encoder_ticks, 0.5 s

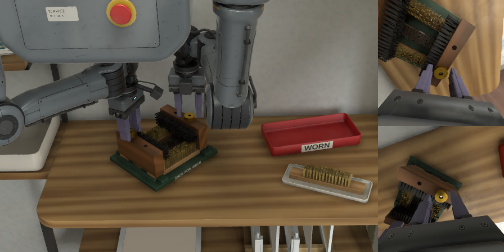R joints 0 -4 -9 92 -53 -95 -115, 388 -106 129, 0 0 -100, -6 -100 0, 43. L joints -5 6 -44 100 32 -92 78, 309 46 117, -1 0 -100, -91 42 1, 39. Torso joints 604. Base. Camera -925 -237 985, 82 8 -57, 7 -100 -5
2048,2002,1951,3096,1448,970,737,43,1989,2120,1545,3182,2414,1000,2931,39,604,0,0,2048

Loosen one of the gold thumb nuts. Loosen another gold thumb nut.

2087,1986,1985,3101,1613,931,955,43,1959,2116,1624,3200,2099,1008,2464,39,604,0,0,2048
